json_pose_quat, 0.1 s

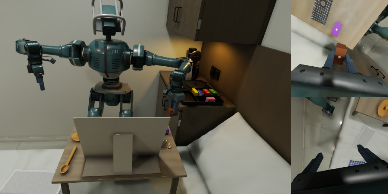R 361 -328 1056, 0 0 -100, 79 61 0, 110. L 394 444 971, -2 1 -100, -90 -43 1, 30. Base. Camera 1296 263 1494, -89 1 -45, -2 100 7
{"right": {"position": [0.361, -0.328, 1.056], "rotation": [0.001, -0.441, -0.897, 0.000], "gripper": 0.110}, "left": {"position": [0.394, 0.444, 0.971], "rotation": [0.001, 0.847, -0.532, -0.009], "gripper": 0.030}, "base": [0.000, 0.000, 0.000]}

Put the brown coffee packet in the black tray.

{"right": {"position": [0.361, -0.328, 1.057], "rotation": [0.001, -0.442, -0.897, -0.001]}, "left": {"position": [0.358, 0.501, 0.988], "rotation": [0.001, 0.830, -0.558, -0.009], "gripper": 0.029}}
